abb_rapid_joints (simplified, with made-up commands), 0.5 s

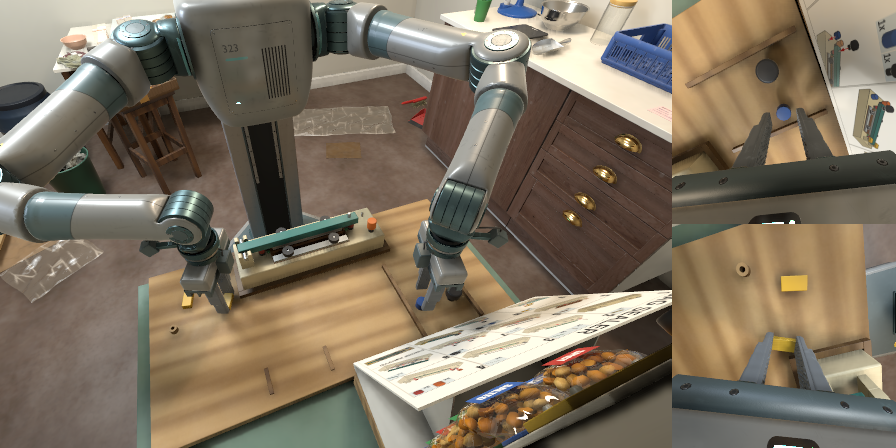R joints 75 45 -85 114 -102 89 3, 541 -218 36, 0 0 -100, -92 40 0, 34. L joints 96 27 -111 80 99 -73 -57, 702 182 64, 0 0 -100, 96 -29 0, 40. Torso joints 675. Base. Camera 982 -131 688, -63 25 -73, 36 93 0
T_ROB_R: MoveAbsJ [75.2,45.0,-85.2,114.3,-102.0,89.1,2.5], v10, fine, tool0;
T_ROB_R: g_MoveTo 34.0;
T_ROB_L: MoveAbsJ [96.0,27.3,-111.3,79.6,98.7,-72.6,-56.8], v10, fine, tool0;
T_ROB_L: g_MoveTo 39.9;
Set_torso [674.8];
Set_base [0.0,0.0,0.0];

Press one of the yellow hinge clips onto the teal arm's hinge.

T_ROB_R: MoveAbsJ [84.2,44.0,-82.9,117.7,-92.4,94.5,-21.4], v200, fine, tool0;
T_ROB_R: g_MoveTo 24.2;
T_ROB_L: MoveAbsJ [96.2,27.3,-111.3,79.6,98.8,-72.7,-56.8], v10, fine, tool0;
Set_torso [673.4];
